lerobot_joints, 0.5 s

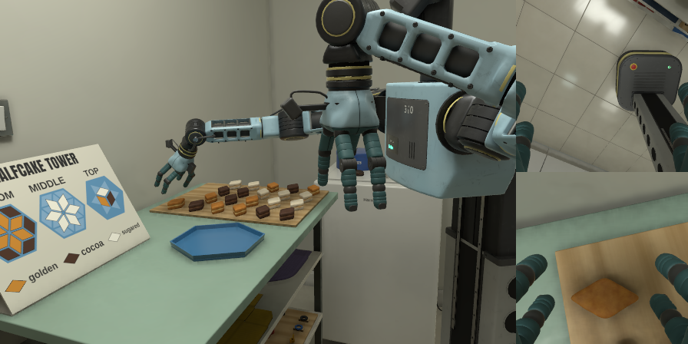R joints 75 42 -68 43 -131 64 -43, 686 -522 92, 43 -39 -81, -68 -74 0, 82, tips 19 -49 131, 19 49 131, -19 49 131, -19 -48 131. L joints 115 81 -86 119 -71 113 -48, 360 337 270, 0 0 -100, 0 -100 0, 112, tips 19 66 131, 19 -66 131, -19 -66 131, -19 66 131. Torso joints 727. Base. Camera 545 885 419, -11 -97 -21, -99 12 -4
{"right_j1.pos": 74.8, "right_j2.pos": 42.1, "right_j3.pos": -68.0, "right_j4.pos": 42.8, "right_j5.pos": -131.4, "right_j6.pos": 63.6, "right_j7.pos": -42.8, "right_grip.pos": 73, "right_thumb_x.pos": 18.6, "right_thumb_y.pos": -49.5, "right_thumb_z.pos": 131.1, "right_index_x.pos": 18.6, "right_index_y.pos": 48.5, "right_index_z.pos": 130.9, "right_middle_x.pos": -18.6, "right_middle_y.pos": 48.5, "right_middle_z.pos": 130.9, "right_ring_x.pos": -18.6, "right_ring_y.pos": -48.5, "right_ring_z.pos": 130.9, "left_j1.pos": 115.4, "left_j2.pos": 80.7, "left_j3.pos": -85.8, "left_j4.pos": 118.9, "left_j5.pos": -71.2, "left_j6.pos": 113.2, "left_j7.pos": -47.7, "left_grip.pos": 100, "left_thumb_x.pos": 18.6, "left_thumb_y.pos": 66.1, "left_thumb_z.pos": 131.0, "left_index_x.pos": 18.6, "left_index_y.pos": -66.1, "left_index_z.pos": 131.0, "left_middle_x.pos": -18.6, "left_middle_y.pos": -66.1, "left_middle_z.pos": 131.0, "left_ring_x.pos": -18.6, "left_ring_y.pos": 66.1, "left_ring_z.pos": 131.0, "t1.pos": 727.0, "forward.pos": 0.0, "left.pos": 0.0, "turn_left.pos": 0.0}

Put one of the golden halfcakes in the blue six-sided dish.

{"right_j1.pos": 71.7, "right_j2.pos": 39.7, "right_j3.pos": -68.4, "right_j4.pos": 37.4, "right_j5.pos": -131.3, "right_j6.pos": 57.9, "right_j7.pos": -43.2, "right_grip.pos": 73, "right_thumb_x.pos": 18.6, "right_thumb_y.pos": -48.7, "right_thumb_z.pos": 130.7, "right_index_x.pos": 18.6, "right_index_y.pos": 48.4, "right_index_z.pos": 131.2, "right_middle_x.pos": -18.6, "right_middle_y.pos": 48.4, "right_middle_z.pos": 131.1, "right_ring_x.pos": -18.6, "right_ring_y.pos": -48.3, "right_ring_z.pos": 131.2, "left_j1.pos": 115.4, "left_j2.pos": 80.7, "left_j3.pos": -85.8, "left_j4.pos": 118.9, "left_j5.pos": -71.2, "left_j6.pos": 113.2, "left_j7.pos": -47.7, "left_grip.pos": 100, "left_thumb_x.pos": 18.6, "left_thumb_y.pos": 66.1, "left_thumb_z.pos": 131.0, "left_index_x.pos": 18.6, "left_index_y.pos": -66.1, "left_index_z.pos": 131.0, "left_middle_x.pos": -18.6, "left_middle_y.pos": -66.1, "left_middle_z.pos": 131.0, "left_ring_x.pos": -18.6, "left_ring_y.pos": 66.2, "left_ring_z.pos": 131.0, "t1.pos": 727.0, "forward.pos": -0.1, "left.pos": 0.1, "turn_left.pos": 0.0}
